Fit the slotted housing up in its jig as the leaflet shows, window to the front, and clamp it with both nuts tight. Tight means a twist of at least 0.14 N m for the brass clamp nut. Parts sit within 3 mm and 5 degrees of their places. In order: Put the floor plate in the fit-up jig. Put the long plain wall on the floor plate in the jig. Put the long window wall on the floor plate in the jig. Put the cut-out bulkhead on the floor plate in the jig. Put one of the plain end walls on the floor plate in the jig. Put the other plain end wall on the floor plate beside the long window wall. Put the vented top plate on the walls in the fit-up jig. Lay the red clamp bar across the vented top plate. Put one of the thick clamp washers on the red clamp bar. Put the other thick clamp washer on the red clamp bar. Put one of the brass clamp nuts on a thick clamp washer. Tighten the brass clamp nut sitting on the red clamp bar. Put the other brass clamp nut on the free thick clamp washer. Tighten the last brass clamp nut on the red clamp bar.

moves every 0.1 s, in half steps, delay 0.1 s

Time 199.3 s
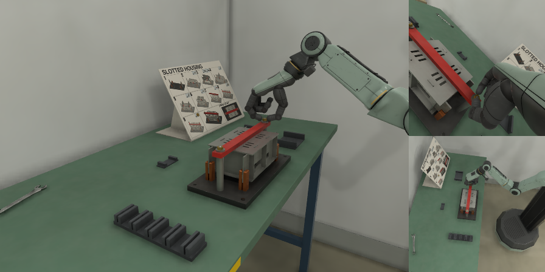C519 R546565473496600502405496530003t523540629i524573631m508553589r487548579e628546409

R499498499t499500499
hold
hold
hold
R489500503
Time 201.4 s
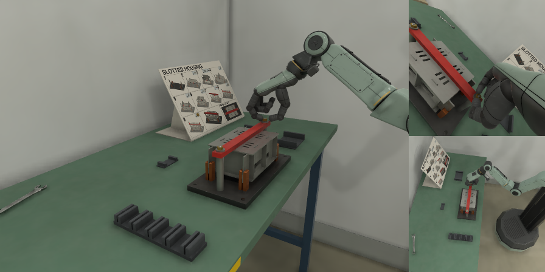C519 R547565475496600502405496530003t523541629i524574631m508553589r487548579e628546411

R469498483
R482498459
R501500451
R520502477t504505499
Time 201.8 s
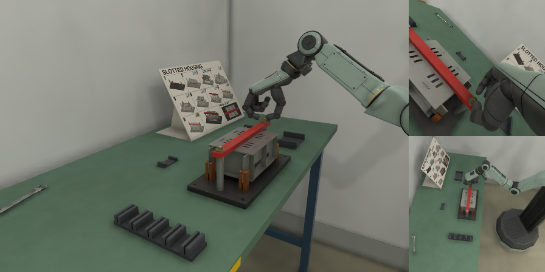C519 R544564471496600502405496530005t522538629i524573631m508553589r487548579e627547408

R530502516
R518500541t500501500
R499500547
R480500520
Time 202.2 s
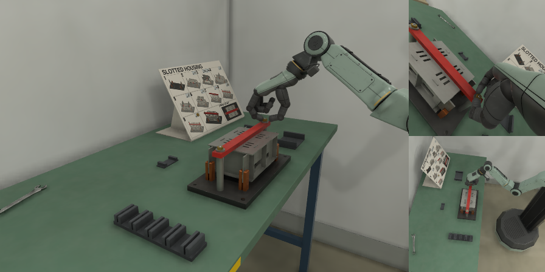C519 R547565476496600502405496530003t522541629i524573631m508553589r487548579e628546411

R470500484
R482498459
R501498451
R518500476t505504498
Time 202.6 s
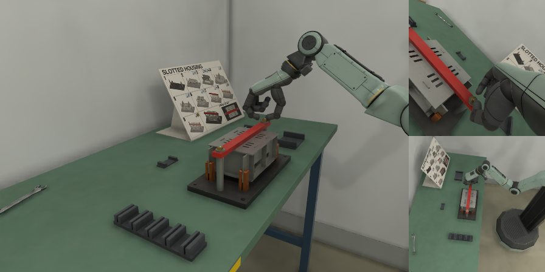C519 R545564471496600502405496530004t521539629i524573631m508553589r487548579e627547408

R530502516t502502499
R518502541t500500499
R499502547t499500500
R479500518
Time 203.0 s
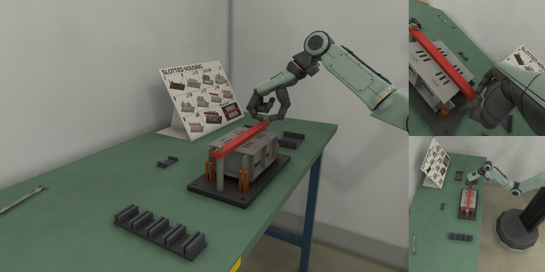C519 R547565475496600502405496530004t523540628i524574631m508553589r487548579e628546411

R469498483
R482498459
R500500452t504503500
R520500477t506505499
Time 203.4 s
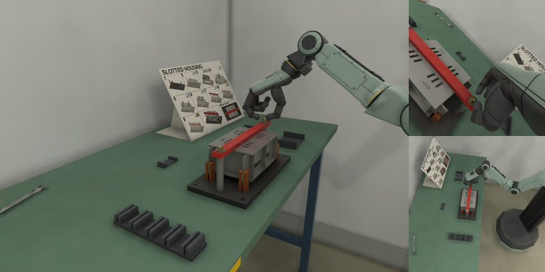C519 R544565471496600502405496530005t521539629i524573631m508553589r487548579e627547408

R531502514t502502499
R517500540
R499502547t499499500
R479500521
